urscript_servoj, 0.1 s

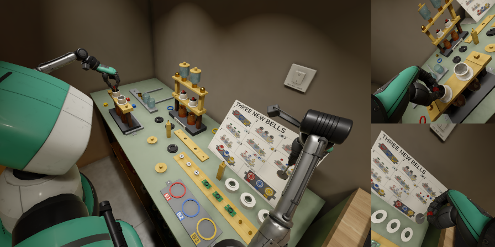R joints 93 36 -31 73 49 -98 10, 671 -308 1056, 0 0 -100, 100 7 0, 5, tips 15 35 125, 24 55 126, 6 54 126, -10 43 56, -22 42 51. L joints 76 112 -55 88 123 -64 -39, 421 603 982, 9 3 -100, -96 25 -8, 4, tips 16 -35 124, 23 -57 126, 6 -52 125, -10 -43 56, -22 -42 51. Torso joints 151. Base. Camera 201 -364 1443, 49 61 -62, 80 -60 4
servoj([1.6265, 0.6321, -0.5426, 1.2664, 0.8555, -1.7101, 0.1711]) # right
rq_move(242) # right
set_thumb([0.015, 0.035, 0.125]) # right
set_index([0.024, 0.055, 0.126]) # right
set_middle([0.006, 0.054, 0.126]) # right
set_ring([-0.010, 0.043, 0.056]) # right
set_little([-0.022, 0.042, 0.051]) # right
servoj([1.3280, 1.9537, -0.9551, 1.5355, 2.1419, -1.1108, -0.6844]) # left
rq_move(243) # left
set_thumb([0.016, -0.035, 0.124]) # left
set_index([0.023, -0.057, 0.126]) # left
set_middle([0.006, -0.052, 0.125]) # left
set_ring([-0.010, -0.043, 0.056]) # left
set_little([-0.022, -0.042, 0.051]) # left
set_torso([0.151])
set_base([0.000, 0.000, 0.0000])

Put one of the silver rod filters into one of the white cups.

rq_move(255) # right
set_thumb([0.016, 0.044, 0.122]) # right
set_index([0.022, 0.049, 0.123]) # right
set_middle([0.006, 0.051, 0.125]) # right
set_little([-0.021, 0.041, 0.051]) # right
servoj([1.3299, 1.9566, -0.9725, 1.5415, 2.1467, -1.0958, -0.6911]) # left
rq_move(255) # left
set_thumb([0.017, -0.045, 0.122]) # left
set_index([0.021, -0.048, 0.122]) # left
set_middle([0.006, -0.051, 0.124]) # left
set_ring([-0.010, -0.042, 0.056]) # left
set_little([-0.021, -0.042, 0.051]) # left
set_base([0.000, 0.000, 0.0001])
